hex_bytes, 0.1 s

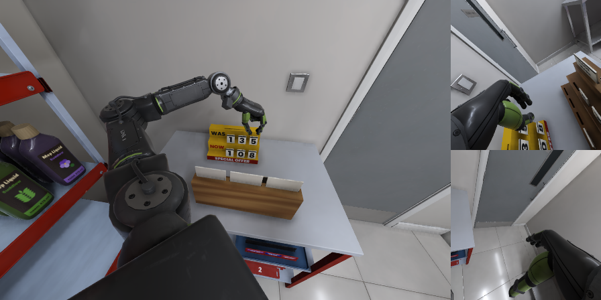R 447 79 -66, 0 100 0, 84 0 55, 96, tips 15 -12 123, 21 106 124, 4 106 125, -13 107 122, -28 104 102. L 112 332 492, 16 99 1, -99 16 -4, 14, tips 15 -32 125, 24 -61 126, 6 -62 126, -10 -40 66, -22 -39 59. Base. Head 57 41. Camera 579, 0 66 75, 100 0 0

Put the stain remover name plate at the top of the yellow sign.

8008008008008008000008008008008008008008008008008008008008008008008F5807809813852A43D8E800800800800800800800800800800800800800800800800800800800800
